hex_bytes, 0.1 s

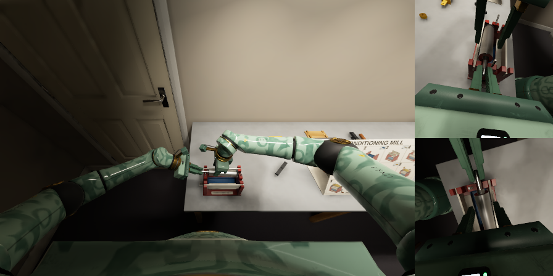R 40 594 306, -18 98 0, -1 0 100, 42. L -35 613 306, 81 59 1, 0 1 -100, 10. Base. Head 0 50. Camera 733, 0 77 64, 100 0 0

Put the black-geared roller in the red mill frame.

8047FF7A88008008009D67D380081F7EF8507F0FFF800800800800800
